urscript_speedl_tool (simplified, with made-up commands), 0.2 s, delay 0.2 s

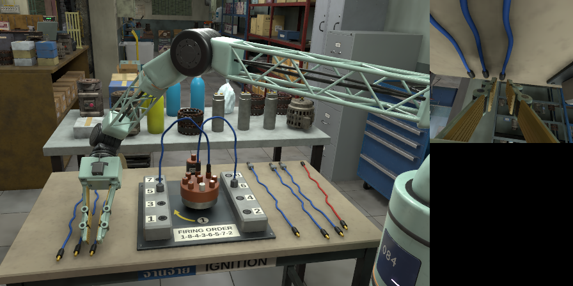R -328 611 855, 9 57 -82, 99 0 10, 25. Base. Camera 655, 1 35 94, 100 -3 0

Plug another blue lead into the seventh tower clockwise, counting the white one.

speedl(in_tool([0.003, 0.000, 0.006, 0.00, 0.00, 0.00]), a=5)
rq_move(219)
set_base([0.000, 0.000, 0.00])
